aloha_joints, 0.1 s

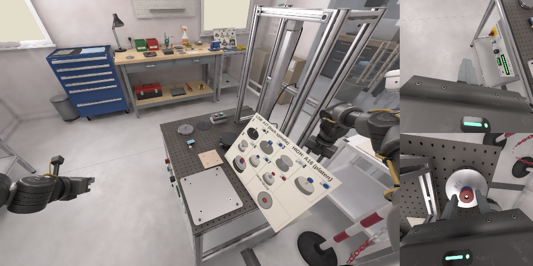R joints 88 53 -126 44 -62 25 -31, 514 -666 867, 0 0 -100, -88 -47 0, 41. L joints 35 53 -31 118 -69 -42 -75, 557 329 942, 65 -16 -74, -24 -97 0, 0. Torso joints 773. Base. Camera 133 -17 1478, 74 -16 -65, -21 -98 0
[0.609, 0.924, -0.549, 2.067, -1.206, -0.739, -1.302, 0.00, 1.541, 0.933, -2.193, 0.770, -1.076, 0.432, -0.537, 0.37, 0.773, 0.000, 0.000, 0.000]

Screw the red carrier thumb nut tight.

[0.613, 0.924, -0.549, 2.068, -1.212, -0.737, -1.297, 0.00, 1.554, 0.933, -2.215, 0.780, -1.067, 0.440, -0.839, 0.01, 0.772, 0.000, 0.000, 0.000]
